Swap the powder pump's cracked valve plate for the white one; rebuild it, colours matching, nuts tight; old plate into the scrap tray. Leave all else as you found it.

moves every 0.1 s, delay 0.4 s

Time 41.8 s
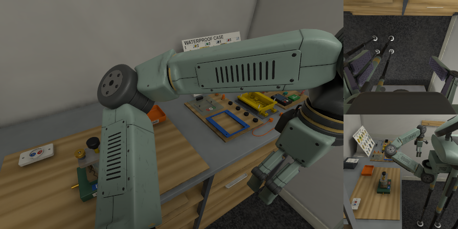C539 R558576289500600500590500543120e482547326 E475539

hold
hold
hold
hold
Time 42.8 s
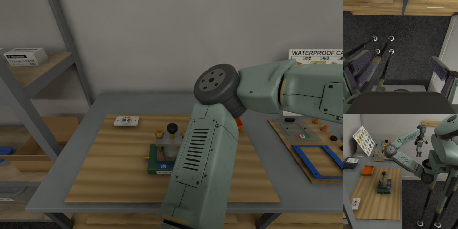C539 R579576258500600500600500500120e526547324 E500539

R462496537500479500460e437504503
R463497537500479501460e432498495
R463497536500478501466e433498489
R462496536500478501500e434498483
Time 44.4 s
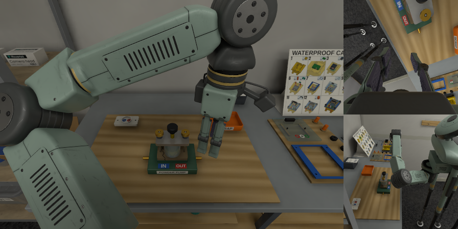C539 R521570315500600499539501592046e438545301 E500539

R482499519501490501500
R492499509501495501500
hold
hold
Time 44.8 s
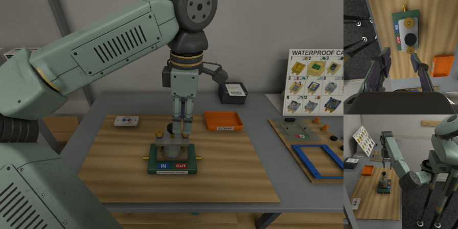C539 R505569330500600499509501600046e431543290 E500539

R501500500500500500500
R501501500
R501507501
R501514502
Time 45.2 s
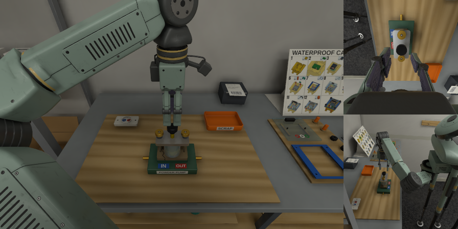C539 R500569334500600500500500600046e430543288 E500539

R500522502
R500525501
R500521500
R500514500500500500476
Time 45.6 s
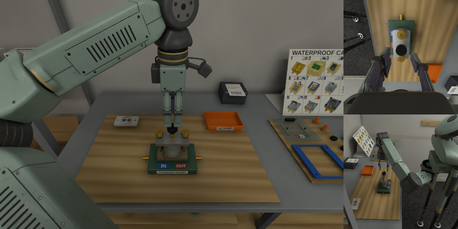C539 R500570335500600500500500600046e430543289 E500539

R500508500
R500503500
hold
hold
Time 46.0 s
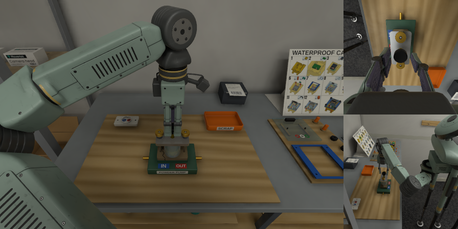C539 R500580335500600500500500600046e428548289 E500539

hold
hold
R500500500500500500491
hold
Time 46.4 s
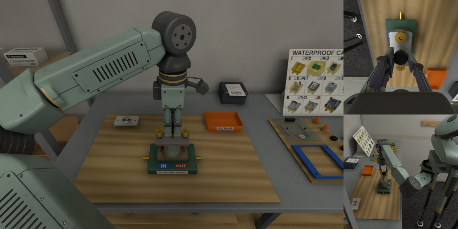C539 R500581335500600500500500600030e428549289 E500539

hold
R500493500
R500485500
R500480500
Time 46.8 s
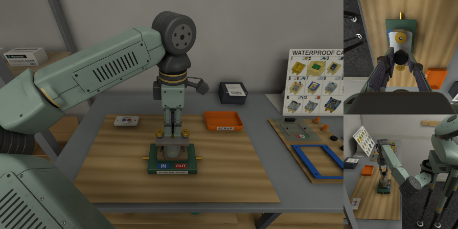C539 R500581335500600500500500600029e428549289 E500539

R500479500
R500479500
R500481500
R500481500
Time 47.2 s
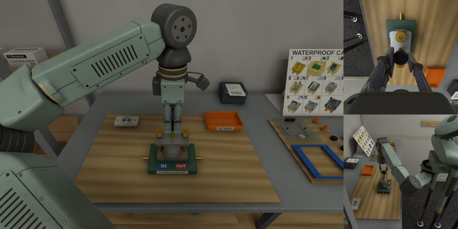C539 R500577335500600500500500600029e429547289 E500539

R500485500
R500492500
R500498500
hold
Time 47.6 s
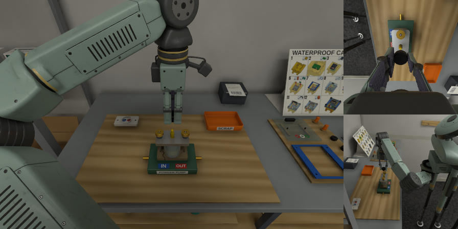C539 R500568335500600500500500600029e431543289 E500539

hold
R506507506500505500500
R513514512500511500500
R521524521500517500500
R527530527501522500500
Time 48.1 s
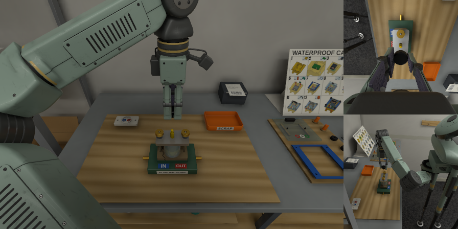C539 R500565335500600500500500600029e432541289 E500539

R531535530501526500500e520511530
R531536530501526500500e520505524
R530539530501527499500e521512526
R528541529501527499500
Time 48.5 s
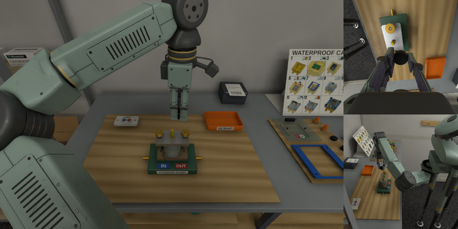C539 R507573342500600499519501598029e435545296 E500539

R526545526500527499500
R522547521501526500500
R515546515501524500500
R508542508501520499500
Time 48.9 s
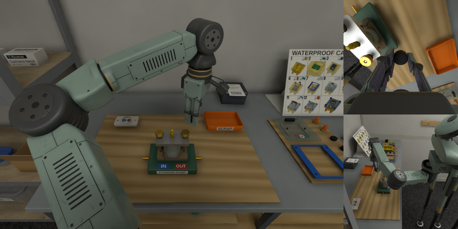C539 R519589355500600500555501584029e444550309 E500539

R503533504501512499500
R501521501
R500510500
R499503500500500500500
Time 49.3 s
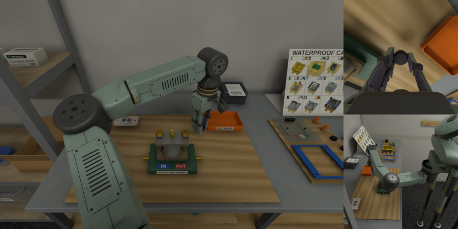C539 R528608363499600500581501558029e450562318 E500539

hold
hold
R500500500500500500516
hold
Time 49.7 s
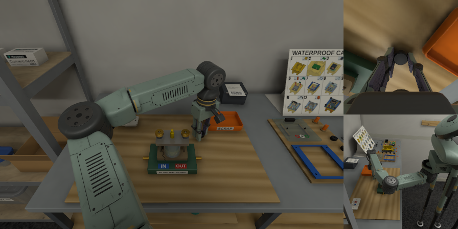C539 R528616363500600501585499553029e450567319 E500539

hold
hold
hold
hold
R500498500
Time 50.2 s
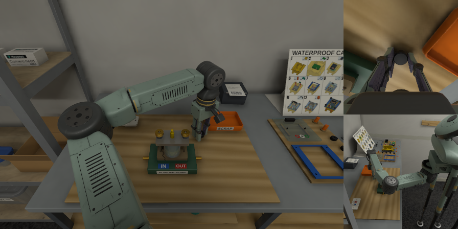C539 R528616363500600500585500552033e450567319 E500539

R500490500
R499479499500502500487
R496465498500512500500e501476495
R492454495500523500500e499467490
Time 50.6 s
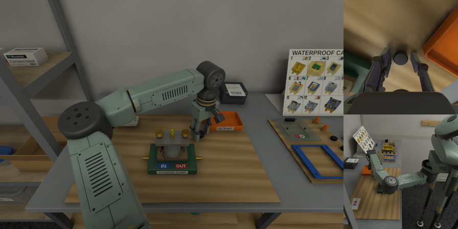C539 R528616363500600500585500552045e450567319 E500539

R485451488500529501500e493472486
R477454482500531501500e486482483
R468462478499531500500e477481474
R463469473499531500500e472486469
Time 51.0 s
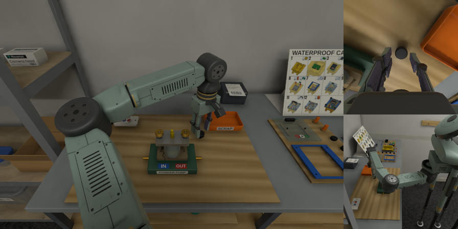C539 R528608363500600500589499546038e450562318 E500539

R460476470500531500500e470490465
R458481469499532501500e469494463
R457483469499531501500e471500464
R459484470499529500500e473499461
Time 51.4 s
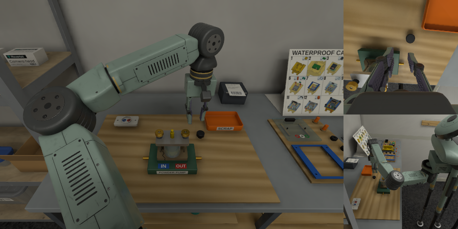C539 R518588356500600501600500503032e444552310 E500539

R468488477499523500500e480500469
R477492483499517501500e487503480
R488497492499508501500
hold
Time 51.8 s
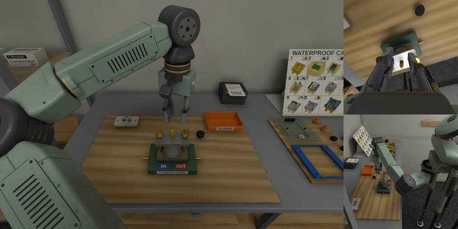C539 R501578343500600501590500457033e431549294 E500539

hold
hold
R500506500500500500500
R500513499
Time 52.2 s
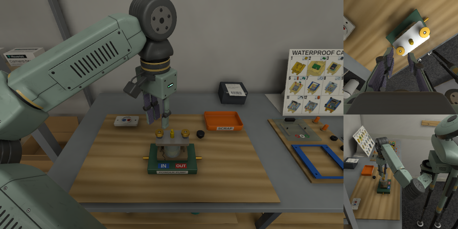C539 R490574335500600501577500436032e425550285 E500539

R500519499
R500521500
R500518500
R500513500500500500481
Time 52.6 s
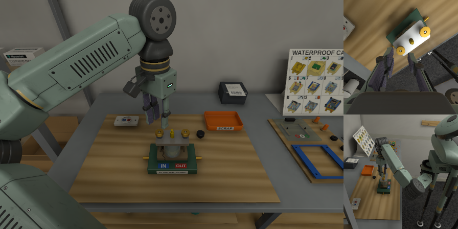C539 R490575335500600500577500436033e425550285 E500539

R500507500
hold
hold
hold
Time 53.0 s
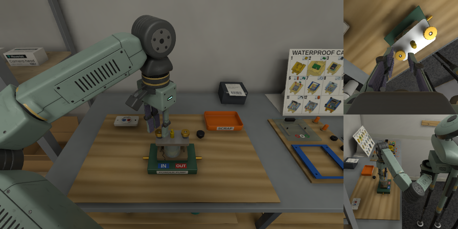C539 R490583335500600500577500436032e423555284 E500539

hold
hold
R500500500500476500500e501486492
R500500500500451500500
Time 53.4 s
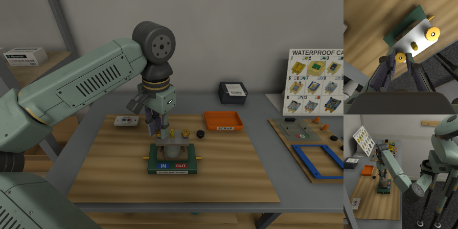C539 R490585335500600500577500436023e422556284 E500539

R500500500500440500500e504468481
R500500499500439500500
R500500499500438500500e505478487
R500500499500438500500e503488493
